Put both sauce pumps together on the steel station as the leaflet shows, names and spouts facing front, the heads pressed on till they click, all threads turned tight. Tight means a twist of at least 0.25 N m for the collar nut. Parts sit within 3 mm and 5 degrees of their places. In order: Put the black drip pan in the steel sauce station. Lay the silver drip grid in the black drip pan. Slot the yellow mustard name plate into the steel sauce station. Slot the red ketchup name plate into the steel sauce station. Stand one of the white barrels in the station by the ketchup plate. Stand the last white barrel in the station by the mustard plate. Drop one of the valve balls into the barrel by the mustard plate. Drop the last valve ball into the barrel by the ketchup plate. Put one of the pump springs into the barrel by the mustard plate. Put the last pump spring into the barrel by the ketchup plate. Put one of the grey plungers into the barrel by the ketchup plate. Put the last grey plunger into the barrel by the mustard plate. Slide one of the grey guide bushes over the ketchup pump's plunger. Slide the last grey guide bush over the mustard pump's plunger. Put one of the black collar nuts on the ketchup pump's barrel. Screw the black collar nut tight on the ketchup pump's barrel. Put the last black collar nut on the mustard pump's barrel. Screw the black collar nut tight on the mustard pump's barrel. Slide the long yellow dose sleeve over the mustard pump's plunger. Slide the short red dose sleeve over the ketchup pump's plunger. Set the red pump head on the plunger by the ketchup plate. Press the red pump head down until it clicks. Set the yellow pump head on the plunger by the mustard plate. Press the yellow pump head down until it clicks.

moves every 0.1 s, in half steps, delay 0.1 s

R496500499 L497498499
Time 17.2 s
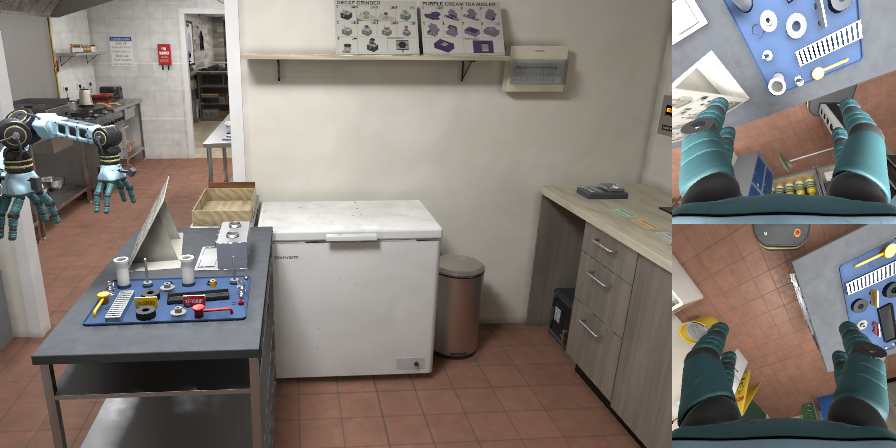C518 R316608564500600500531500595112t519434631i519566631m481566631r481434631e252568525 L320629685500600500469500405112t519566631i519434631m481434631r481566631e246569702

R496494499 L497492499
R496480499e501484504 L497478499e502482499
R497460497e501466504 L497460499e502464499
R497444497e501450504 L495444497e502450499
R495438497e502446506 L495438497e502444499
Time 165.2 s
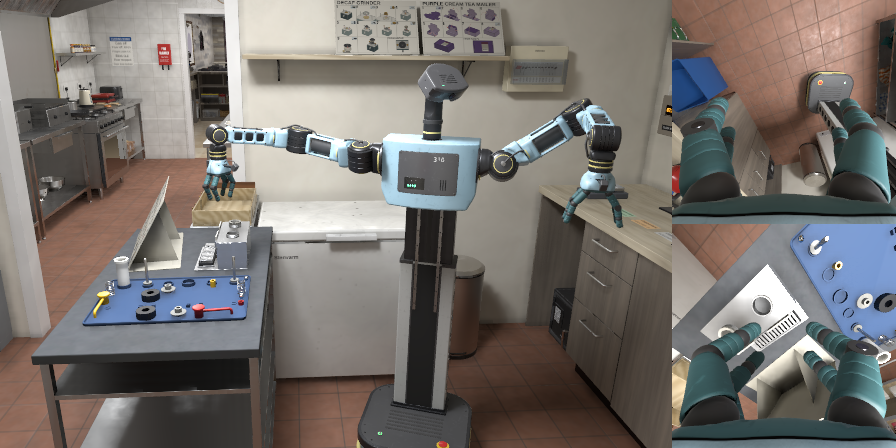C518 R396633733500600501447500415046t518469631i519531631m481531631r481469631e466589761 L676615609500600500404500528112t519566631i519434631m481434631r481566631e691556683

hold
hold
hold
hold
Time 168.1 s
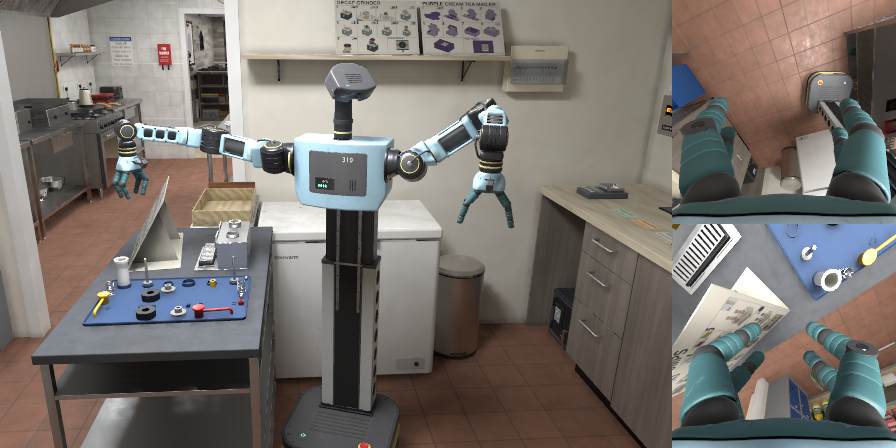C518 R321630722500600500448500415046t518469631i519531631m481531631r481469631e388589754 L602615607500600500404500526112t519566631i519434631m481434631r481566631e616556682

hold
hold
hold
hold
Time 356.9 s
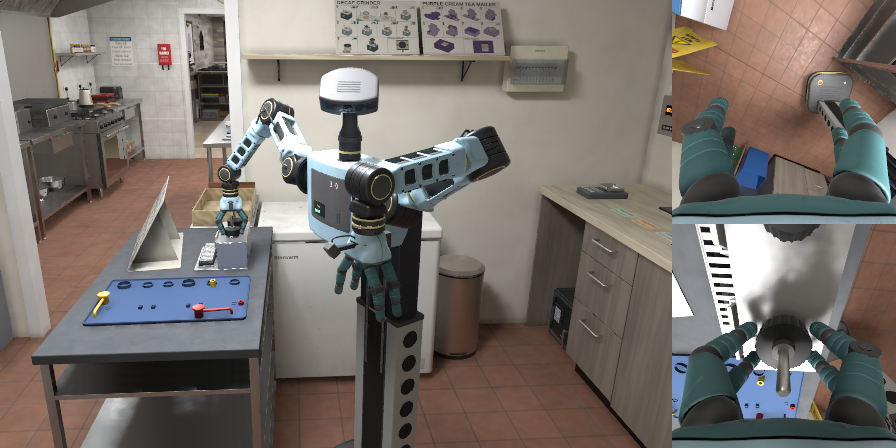C518 R403671745500600499597500524055t519464631i519535631m481535631r481465631e450560724 L515615483500600500444500583112t519566631i519434631m481434631r481566631e575556530

R503500501501364502500t500501500
R503500501500364500500
R500498500500364500500
R500500500500364500500
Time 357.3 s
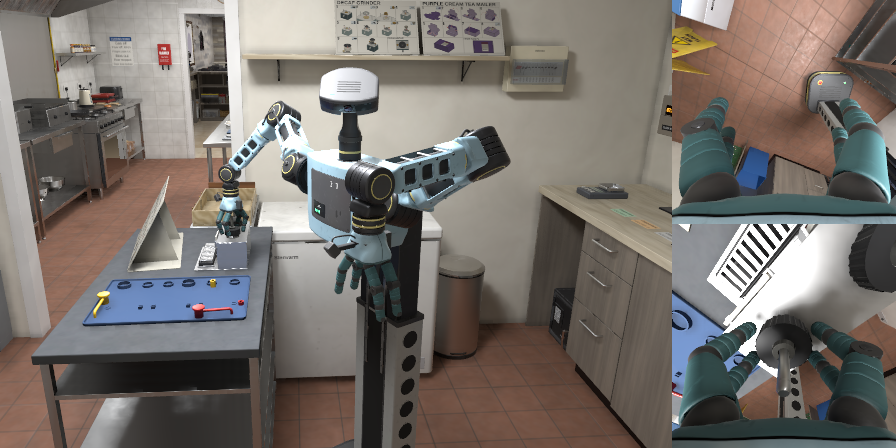C518 R403671745500600499553501585055t519464631i519536631m481536631r481464631e456564728 L515615483500600500444500583112t519566631i519434631m481434631r481566631e575556530

R500500500501364502500
R502500499501362502500
R502498499500362500500
R502498499500362500500
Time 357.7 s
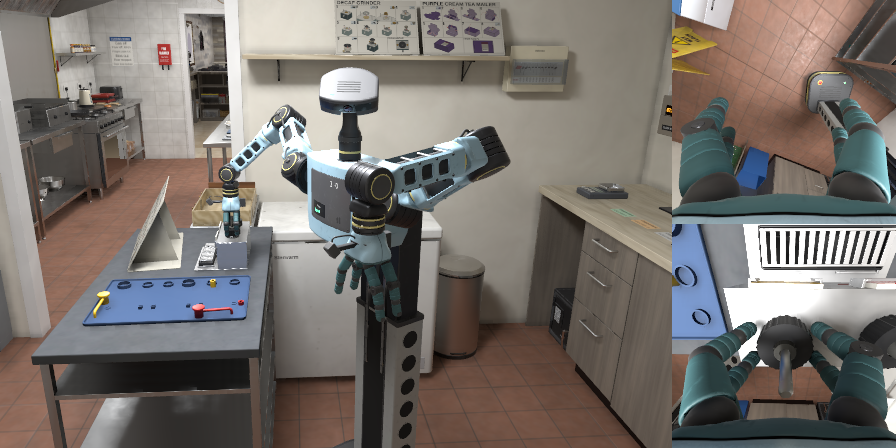C518 R403671745500600499479501598055t519464631i519536631m481536631r481464631e460567731 L515615483500600500445500583112t519566631i519434631m481434631r481566631e575556530

R503500501500364500500
R503500501500364500500
R500500500501364502500
R500500500500364500500
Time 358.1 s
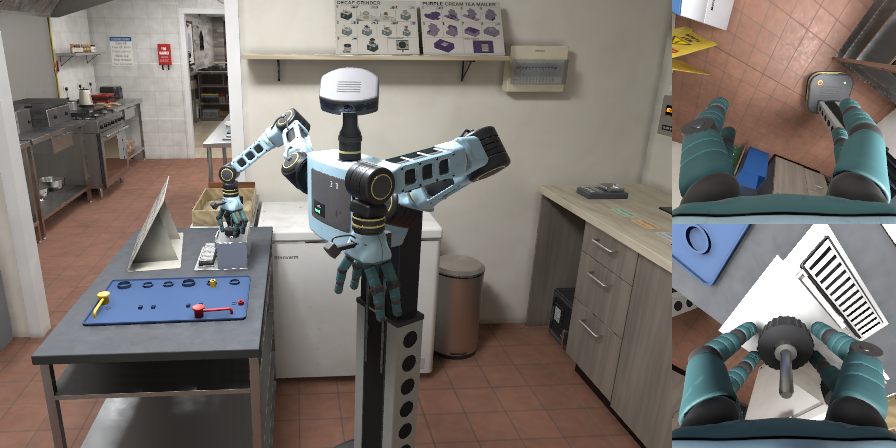C518 R403671745500600500417501556055t519464631i519536631m481536631r481464631e464571733 L515615483500600500445500583112t519566631i519434631m481434631r481566631e575556530

R500500500500364500500
R502498499500364500500
R502498499501362502500
R502500499501362502500
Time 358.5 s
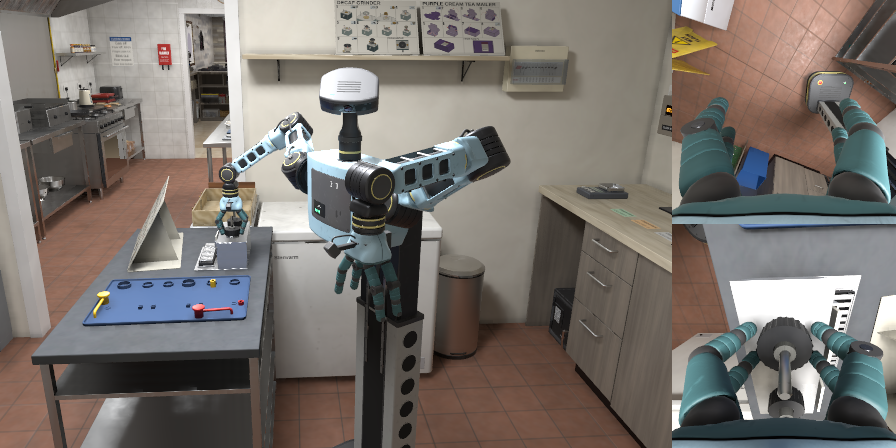C518 R403671745500600500402500482055t519464631i519536631m481536631r481464631e466574734 L515615483500600500445500583112t519566631i519434631m481434631r481566631e575556530

R502500499500362500500
R500500500500364500500
R500500500500364500500
R500500500500364500500
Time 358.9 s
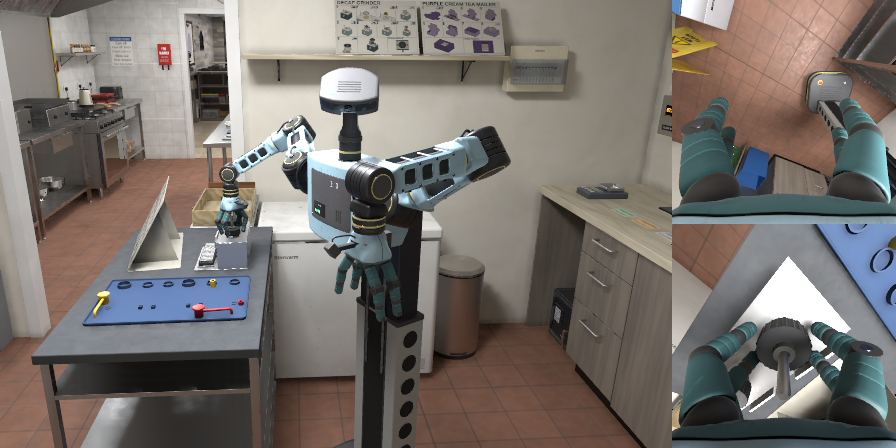C518 R403671745500600500442500418055t519464631i519536631m481536631r481464631e468577735 L515615483500600500445500583112t519566631i519434631m481434631r481566631e575556530

R502500499501362502500
R503498501501362502500
R502498499501364502500
R500498500501370502500
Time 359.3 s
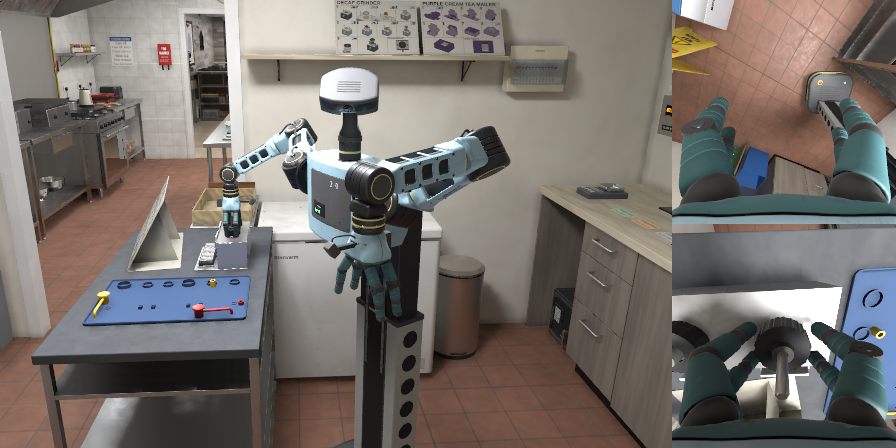C518 R403671745500600499516499401055t519464631i519536631m481536631r481464631e470580736 L515615483500600500445500583112t519566631i519434631m481434631r481566631e575556530

R500500500502406499500
hold
R502500499500480500500
hold
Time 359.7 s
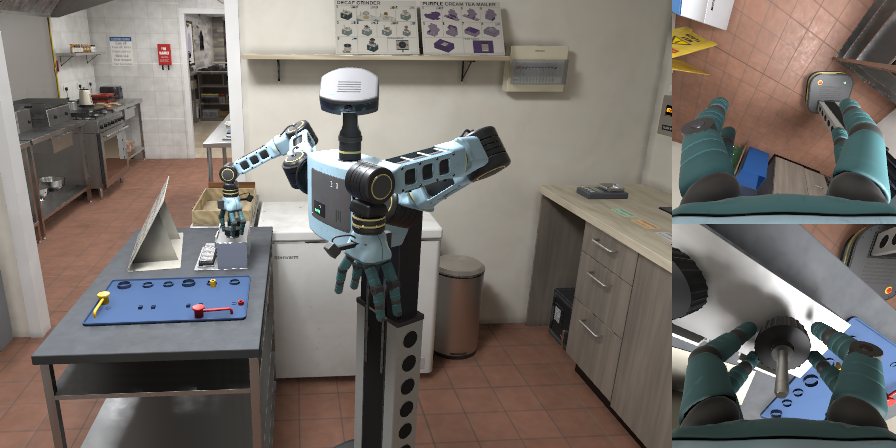C518 R403671745500600500561500421055t519464631i519536631m481536631r481464631e471581737 L515615483500600500445500583112t519566631i519434631m481434631r481566631e575556530

hold
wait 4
R501500502
hold
hold
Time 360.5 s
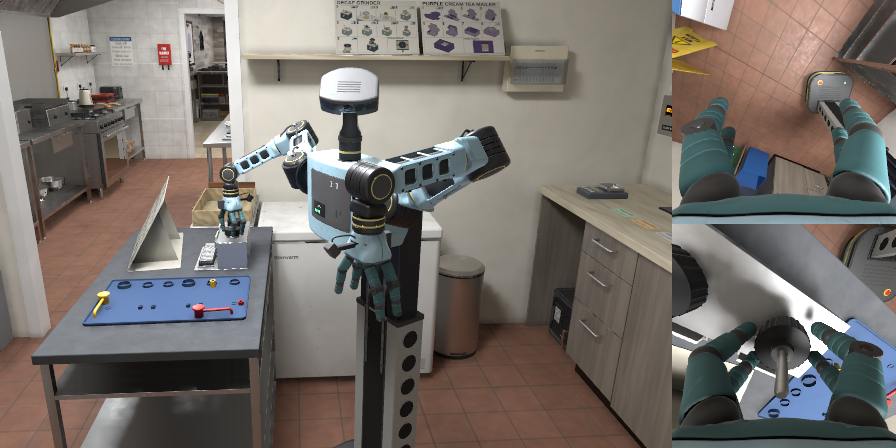C518 R403671745500600499562500422055t519464631i519536631m481536631r481464631e471581737 L515615483500600500445500583112t519566631i519434631m481434631r481566631e575556530

R500500500
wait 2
Rt500512500i500488500m500488500r500512500
R502500499500510500500
R502500499500546500500t500512500i500488500m500488500r500512500
R502500499500588500500t500506498i500493498m500493498r500508498
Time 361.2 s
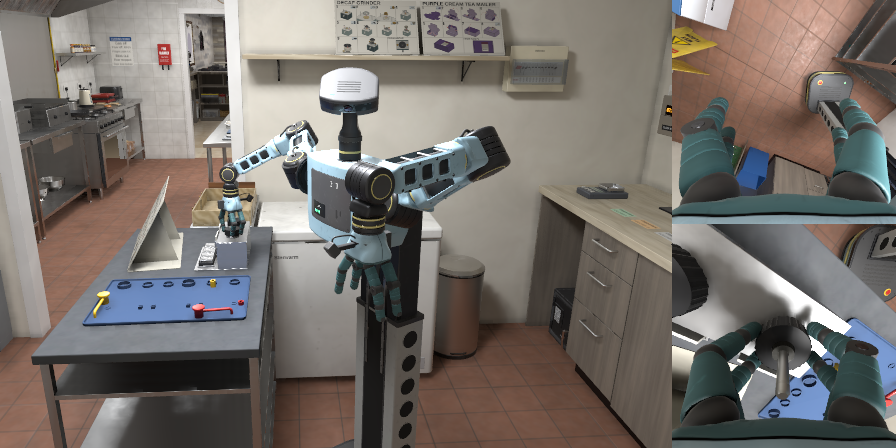C518 R403671746500600499561500421042t519471632i519529631m481529632r481470632e471581737 L515615483500600500445500583112t519566631i519434631m481434631r481566631e575556530

R502500499500620500500t500518494i500475491m500474491r500526491
R502500499499634498500t500528488i500459480m500459479r500541479
R502500499499638498500t499531486i500456476m500455475r500545475
R502498499499640498500
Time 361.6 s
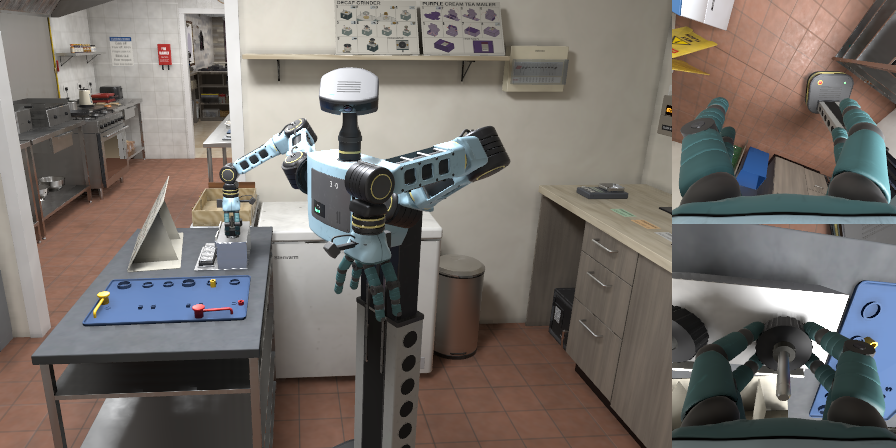C518 R403672746499600500510500400038t519473631i519527631m481527631r481473631e470579736 L515615483500600500445500583112t519566631i519434631m481434631r481566631e575556530

R502498499500640500500t499529487i500456476r500543476
R502498499500642500500
R502498499500642500500e490488495
R502498499499640498500
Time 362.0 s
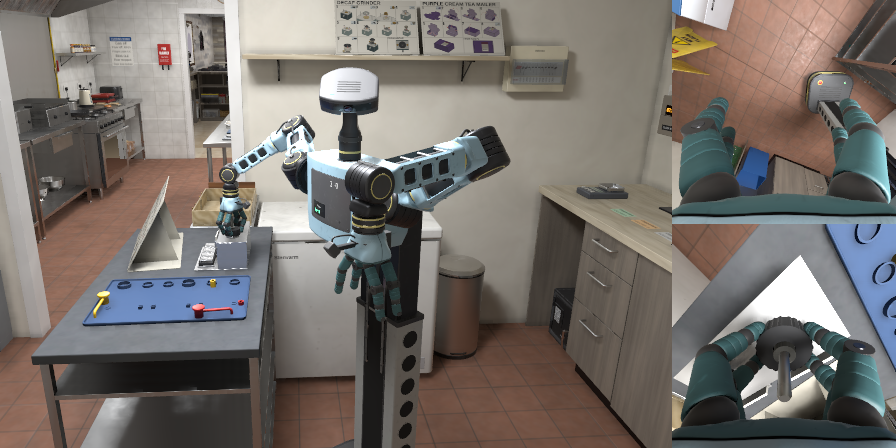C518 R403672746500600500436500423037t520474630i519527631m481527631r481473631e468576735 L515615483500600500445500583112t519566631i519434631m481434631r481566631e575556530

R502498499499640498500
R502498499499640498500
R502498499499640498500
R502498499500640500500
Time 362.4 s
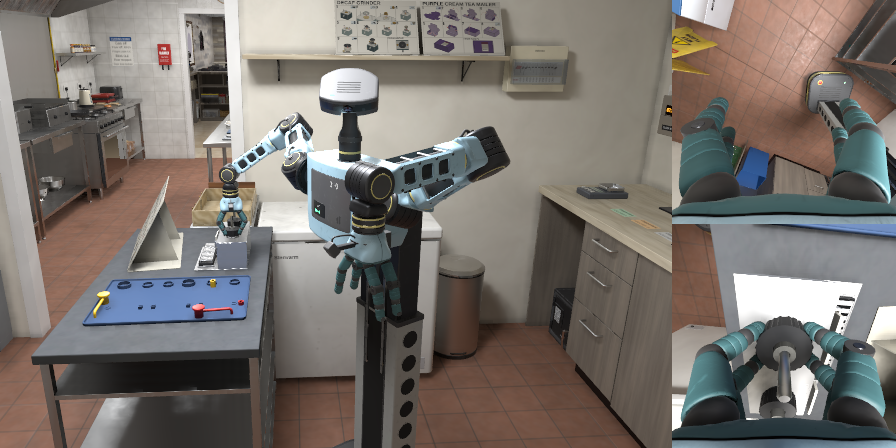C518 R403672746500600500400500491037t520474630i519527631m481527631r481474631e466574734 L515615483500600500445500583112t519566631i519434631m481434631r481566631e575556530

R502498499500640500500
R502498499500640500500
R502498499497642499500
R502498499497642499500
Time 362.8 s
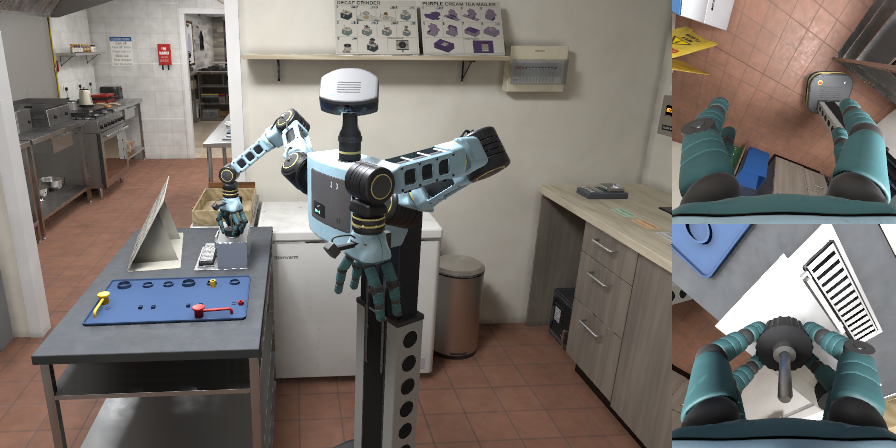C518 R403672746500600500423500564037t520474630i519527631m481527631r481474631e463571733 L515615483500600500445500583112t519566631i519434631m481434631r481566631e575556530

R502498499498640501500
R502498499500640500500
R502498499498640501500
R502498499498640501500
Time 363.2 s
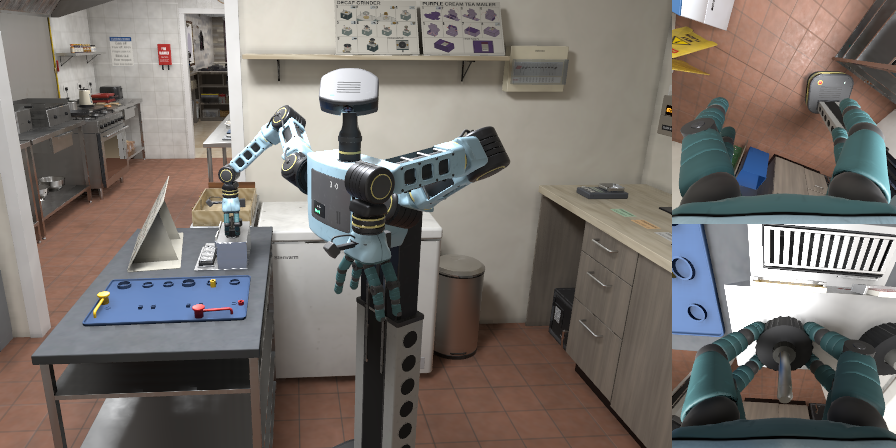C518 R403672746500600500492500600037t520474630i519527631m481527631r481474631e459567730 L515615483500600500445500583112t519566631i519434631m481434631r481566631e575556530

R502498499498640501500
R502498499498640501500
R502498499500640500500
R502498499500634500500
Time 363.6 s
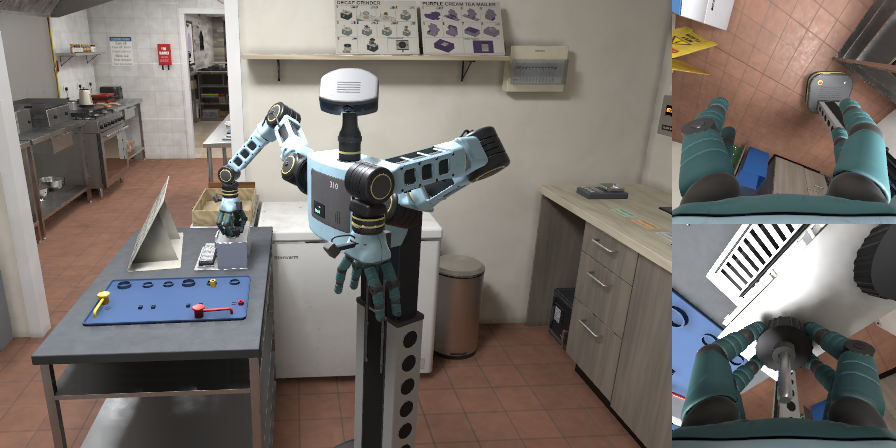C518 R403672746500600499565500576037t520474630i519527631m481527631r481474631e455564728 L515615483500600500445500583112t519566631i519434631m481434631r481566631e575556530

R502498499500596500500
R503498501499554503500
hold
Rt499524491i501463482m501463482r501536483
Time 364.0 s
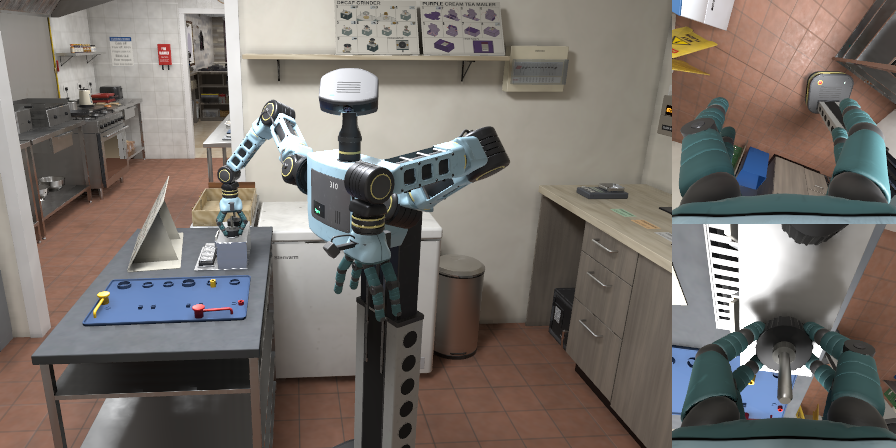C518 R403672746501600499597500526037t520474630i519527631m481527631r481474631e451562725 L515615483500600500445500583112t519566631i519434631m481434631r481566631e575556530

Rt499520493i501468486m501468486r501532487
Ri501468486m501467486r501532487
R502498499i501468486m501467486r501532486
R502498499500506500500i501468486m501467486r501532486
R502498499500532500500i501468486m501467486r501532486
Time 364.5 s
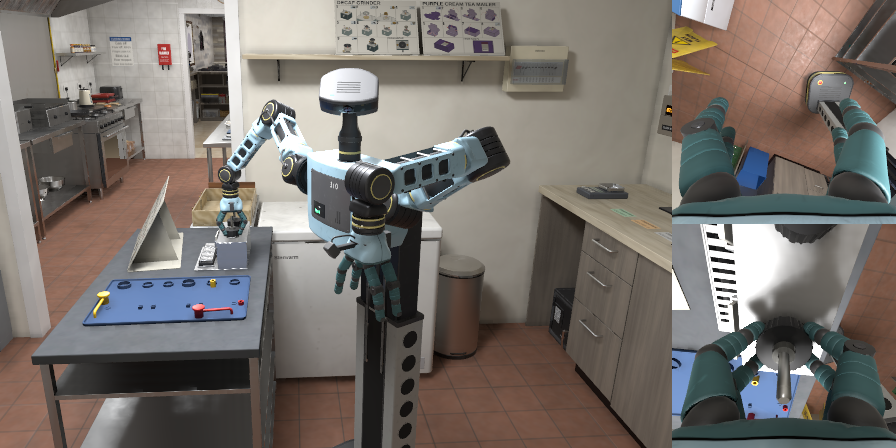C518 R403672746500600499597500523037t520474630i519527631m481527631r481473631e452562725 L515615483500600500445500583112t519566631i519434631m481434631r481566631e575556530

R502498499500560500500i501468486m501467486r501532486
R502498499501556502500i501468486m501467486r501532486
R502498499501536502500t498522493i501466485m501465485r501534485
Rt498525491i501462482m501461481r501538482
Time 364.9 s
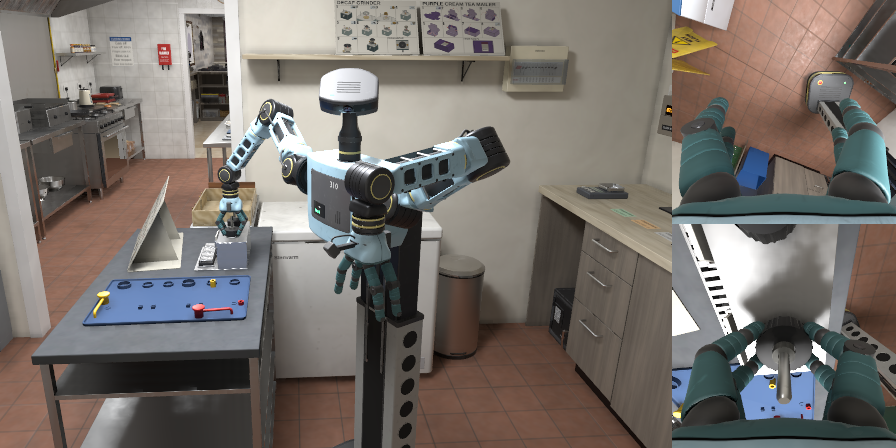C518 R403672746500600499600500497037t520474630i519527631m481527631r481473631e450561724 L515615483500600500445500583112t519566631i519434631m481434631r481566631e575556530

Rt499521493i501468486m501467486r501532486
Ri501468486m501468486r501532486
Ri501468486m501467486r501532486
Rt499524492i501464484m501463483r501536484
Rt499527490i501460480m501460479r501540480
Rt499529488i501456476m501456476r501544476
Rt499524491i501463482m501463482r501537482
R504496499t499523492i501464483m501464483r501536483
Ri501465484m501465484r501535484
Rt499521493i501468486m501468486r501532486
Ri501468486m501468486r501532486
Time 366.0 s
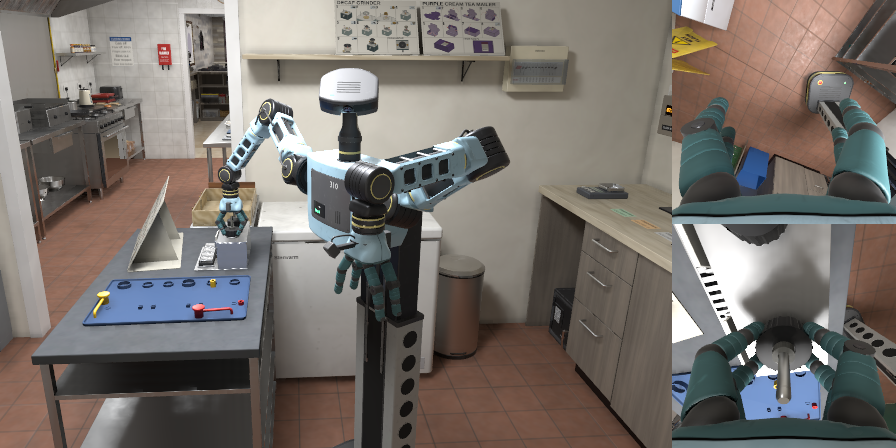C518 R403672746500600499600500494037t519473630i519527631m481527631r481473631e450561723 L515615483500600500445500583112t519566631i519434631m481434631r481566631e575556530

Ri502468486m502468486r502532486
Rt499511497i501483495m501483495r501517495
R502498499500498500500t500501500i500499500m500500501r500501500
R502498499500496500500t500498500i500502500m500502500r500498500
R502498499500490500500t500496500i500504500m500504500r500496500
R502498499501466502500t500493500i500507500m500507500r500494500
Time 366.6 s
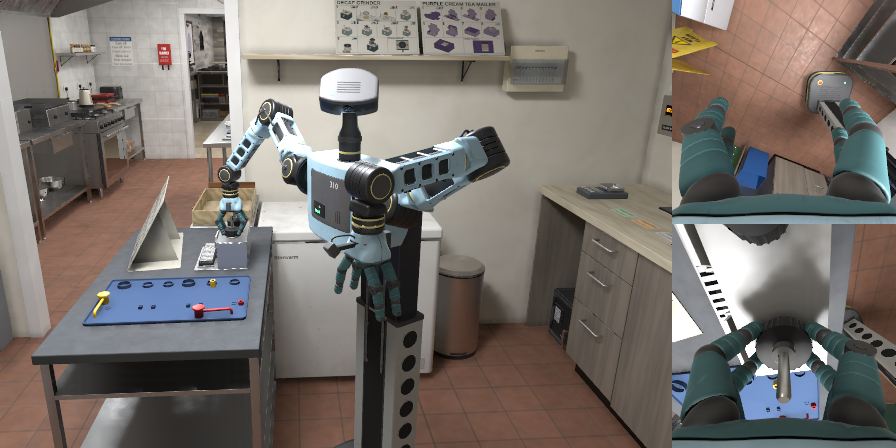C518 R403672746500600499600500495042t520471631i519529631m481529631r481470631e450561723 L515615483500600500445500583112t519566631i519434631m481434631r481566631e575556530

R502498499501428502500t499493500i500507500m500507500r500493500
R502498499501392502500i500505500m500505500r500496500
R503498501500372500500t499499500i500502500m500502500
R503500501500364500500
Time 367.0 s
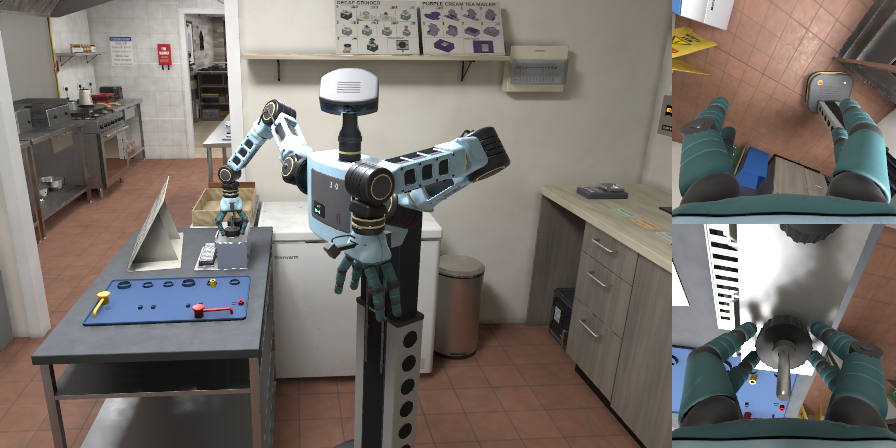C518 R403672745500600499594501535056t519464631i519536631m481536631r481465631e452562725 L515615483500600500445500583112t519566631i519434631m481434631r481566631e575556530

R503500501500364500500
R502500499501364502500
R502500499501364502500
R502500499501362502500
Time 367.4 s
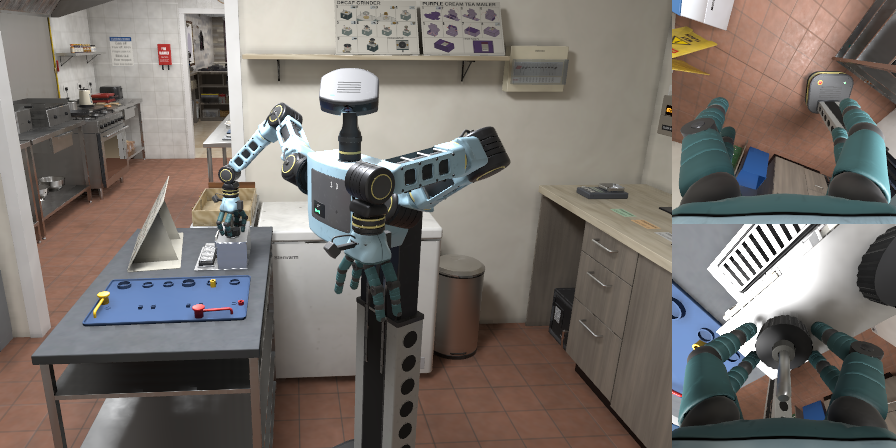C518 R403672745500600499543501590055t518465631i519536631m481536631r481464631e457565729 L515615483500600500445500583112t519566631i519434631m481434631r481566631e575556530

R500500500500362500500
R500498500500362500500
R500498500500364500500
R502500499500364500500
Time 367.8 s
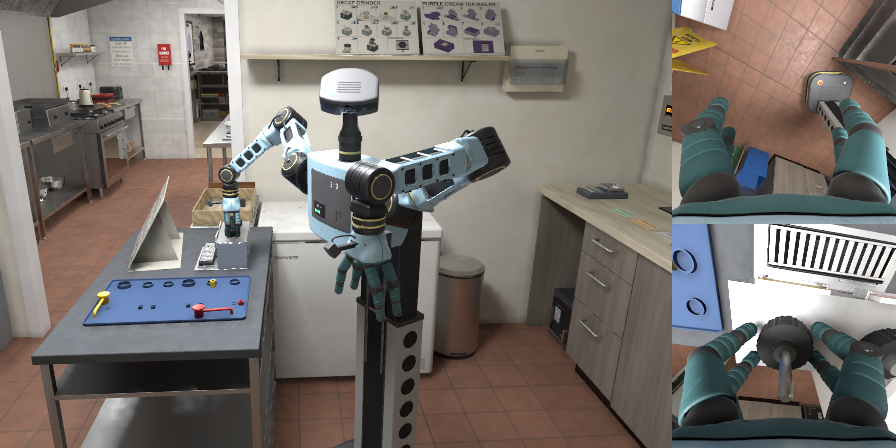C518 R403672745500600499467501594055t518465631i519536631m481536631r481465631e461569731 L515615483500600500445500583112t519566631i519434631m481434631r481566631e575556530

R502500499501362502500
R502500499501362502500
R503500501500362500500
R500498500500362500500
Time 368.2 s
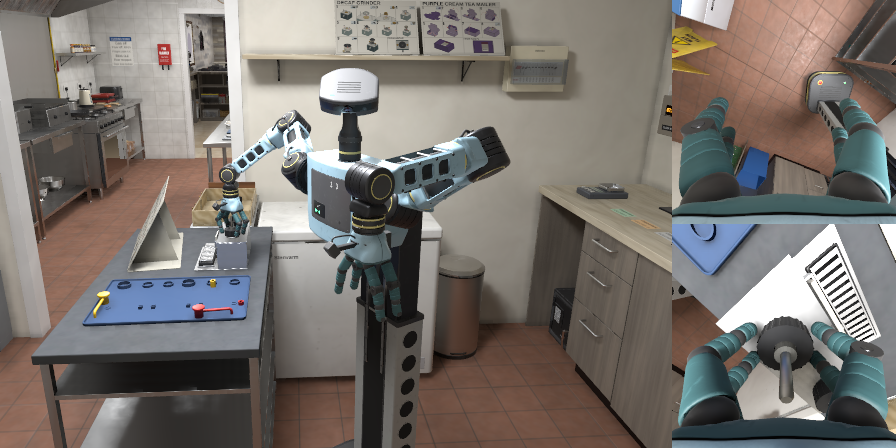C518 R403672745500600500410500544055t518465631i519536631m481536631r481464631e464572733 L515615483500600500445500583112t519566631i519434631m481434631r481566631e575556530

R500498500500364500500
R500500500500364500500
R502500499500364500500
R503500501501362502500
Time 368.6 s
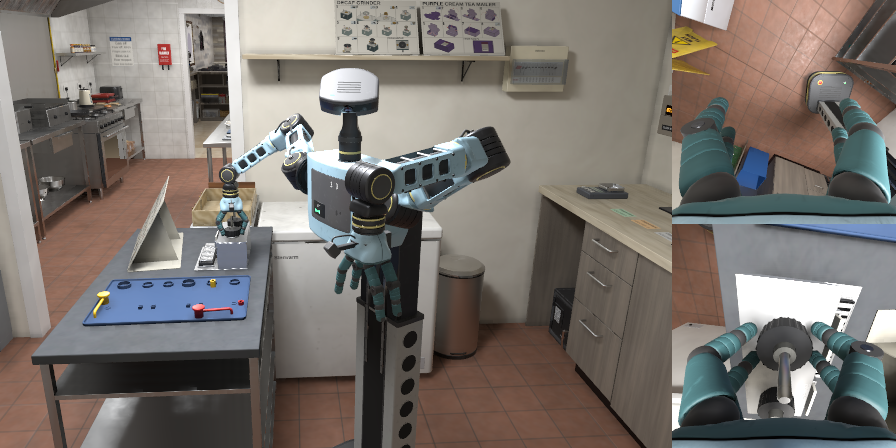C518 R403672745500600500405500469055t518465631i519536631m481536631r481465631e467576735 L515615483500600500445500583112t519566631i519434631m481434631r481566631e575556530

R502498499501362502500
R503500501501362502500
R502500499500362500500
R500500500500362500500
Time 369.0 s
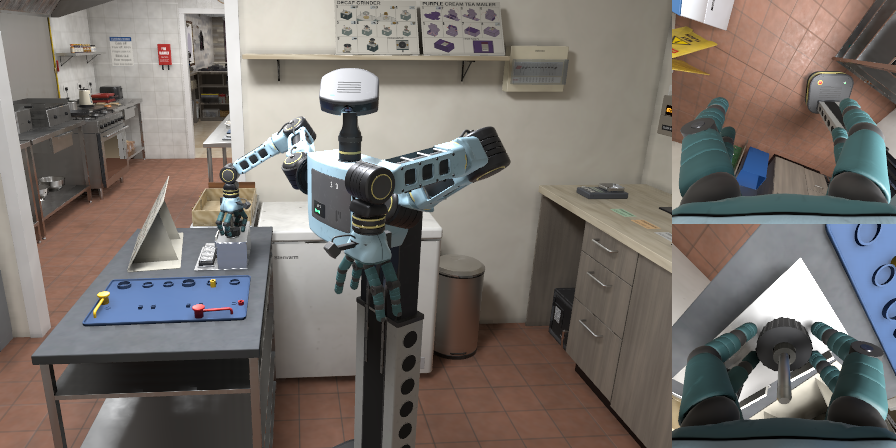C518 R403672745500600500454499411055t518465631i519536631m481536631r481464631e469578736 L515615483500600500445500583112t519566631i519434631m481434631r481566631e575556530

R500498500500362500500
R500500500503362501500
R500500500501362502500
R502500499501386502500
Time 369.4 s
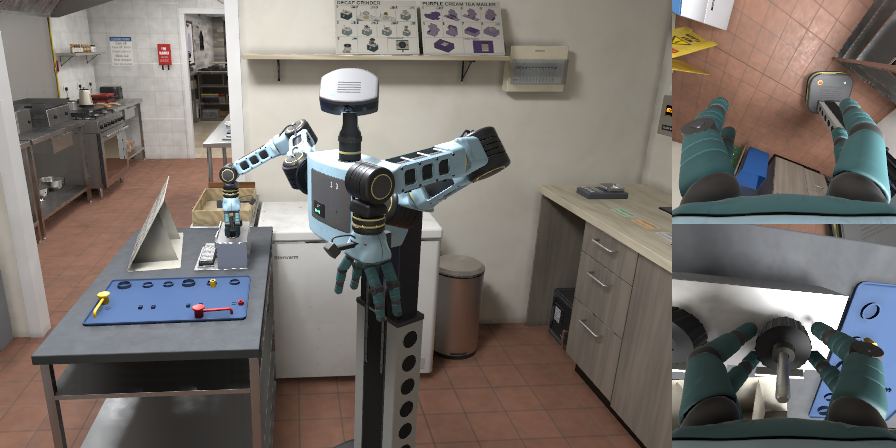C518 R403672746500600499529500404055t518465631i519536631m481536631r481464631e470581736 L515615483500600500445500583112t519566631i519434631m481434631r481566631e575556530

R502498499500428500500
hold
hold
hold
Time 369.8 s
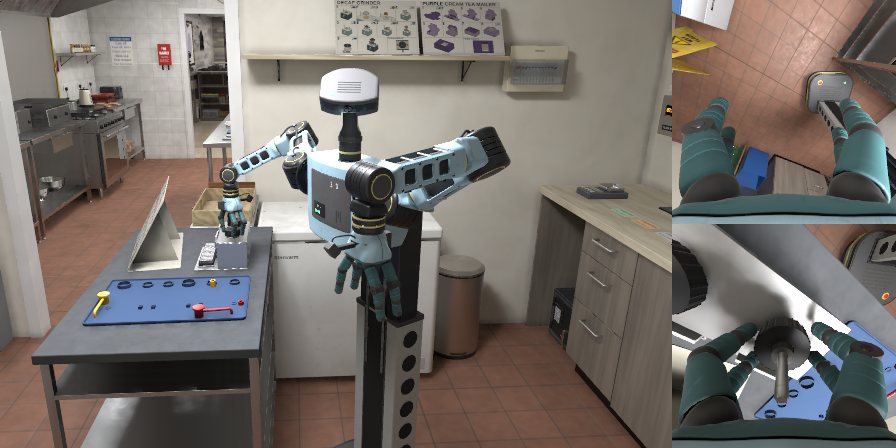C518 R403672745500600499565499424055t518465631i519536631m481536631r481465631e471582737 L515615483500600500445500583112t519566631i519434631m481434631r481566631e575556530

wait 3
R500500500
hold
hold
Rt500512500i500488500m500488500r500512500
R501500502500508500500
R503500501500544500500t500512500i500488500m500488500r500512500
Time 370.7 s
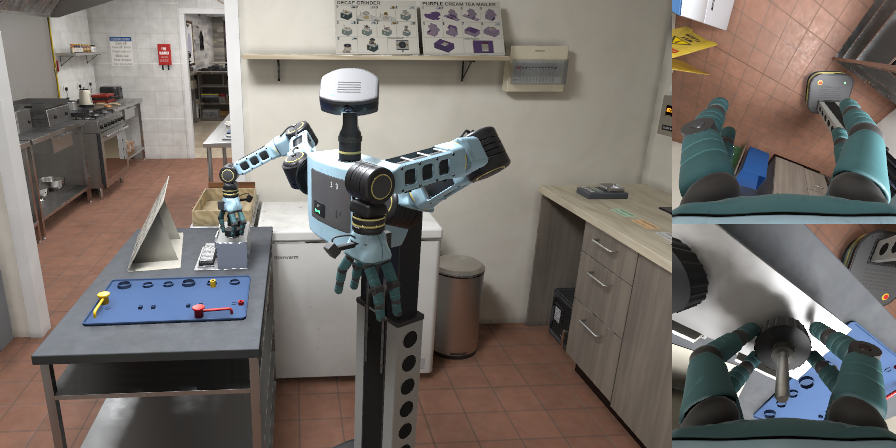C518 R403672745500600499565500424045t518470631i519531631m481531631r481469631e471582737 L515615483500600500445500583112t519566631i519434631m481434631r481566631e575556530

R502500499500586500500t500505499i500493499m500493498r500508498
R504502499500618500500t500516494i500474491m500474490r500525491
R502502499500632500500t500528489i500459480m500458479r500541480
R502500499500636500500t500531487i500455476m500455475r500544476
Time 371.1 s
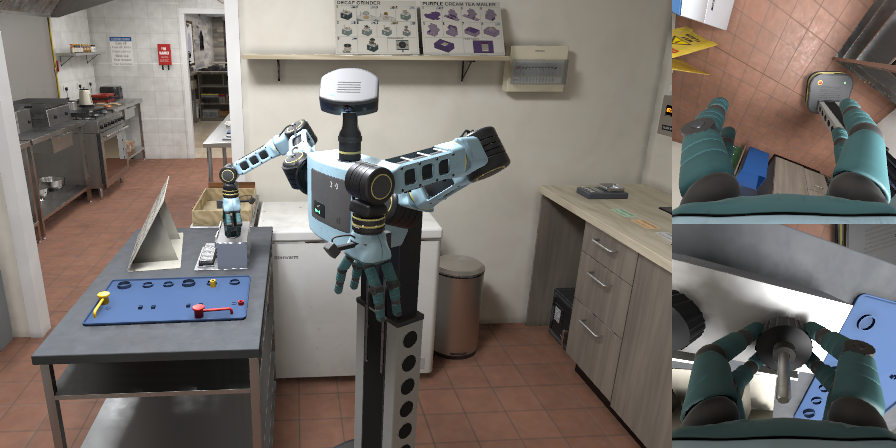C518 R403672746500600500524500403039t519473630i519528631m481527631r481472631e470581737 L515615483500600500444500583112t519566631i519434631m481434631r481566631e575556530

R502500499499636498500i500457477m500456476
R502500499499636498500
R502500499500638500500
R502500499500638500500t499529488
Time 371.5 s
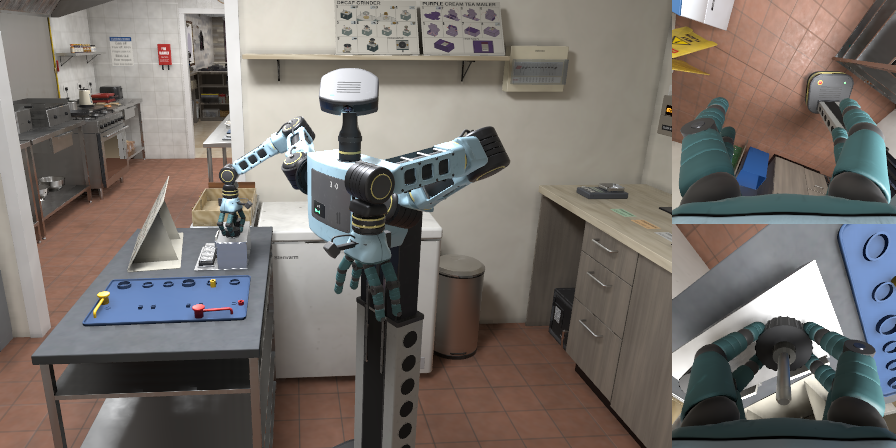C518 R403672746500600500450500413037t519474630i519527631m481527631r481473631e468578736 L515615483500600500445500583112t519566631i519434631m481434631r481566631e575556530

R502500499500638500500e492488496
R502500499499636498500
R502500499497636499500
R502500499498638501500
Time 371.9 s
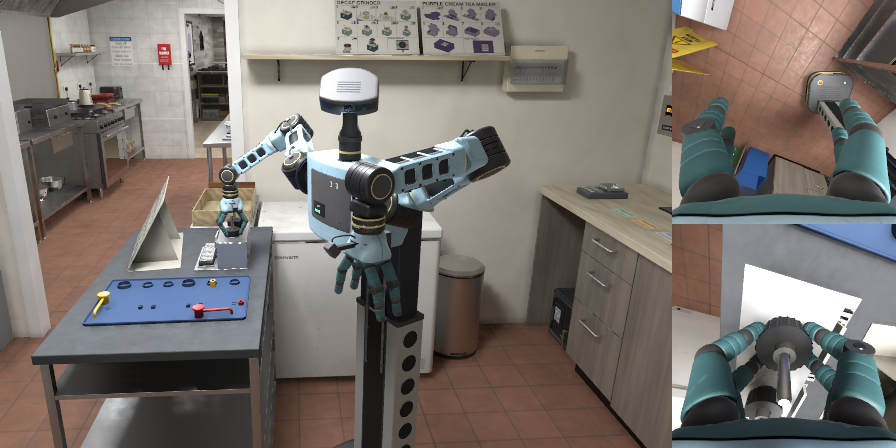C518 R403673746500600500404500473037t519474630i519527631m481527631r481473631e466576735 L515615483500600500445500583112t519566631i519434631m481434631r481566631e575556530

R502500499500638500500
R502500499499638498500
R502500499499636498500
R502500499499636498500
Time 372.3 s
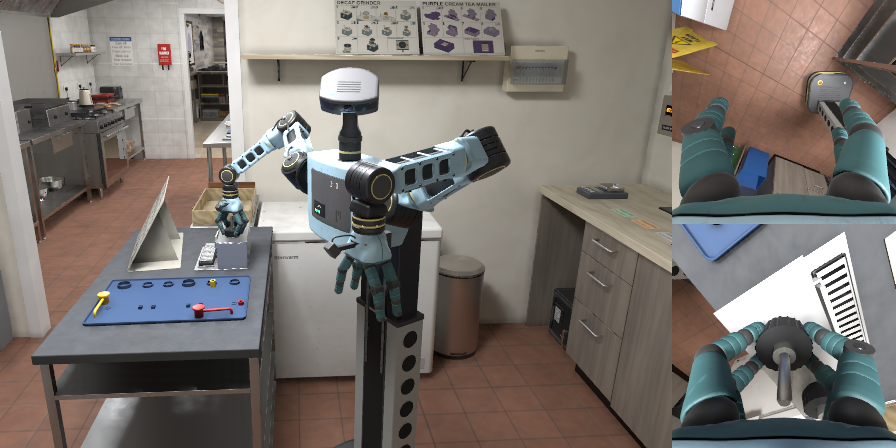C518 R403673746500600500412500548037t519474630i519527631m481527631r481473631e464573734 L515615483500600500445500583112t519566631i519434631m481434631r481566631e575556530

R502500499500638500500
R502500499498638501500
R502500499498638501500
R502500499498636501500
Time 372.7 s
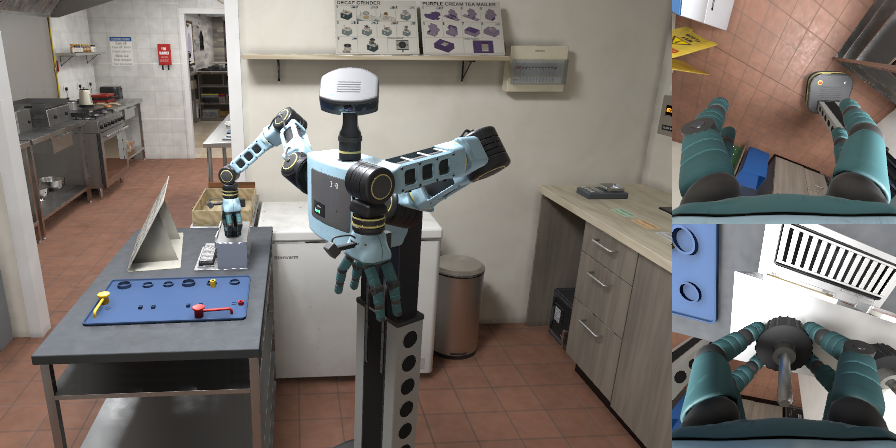C518 R403673746500600500470500596037t519474630i519527631m481527631r481473631e461570732 L515615483500600500445500583112t519566631i519434631m481434631r481566631e575556530

R502500499500636500500
R502500499500638500500
R502500499498638501500
R502500499498638501500
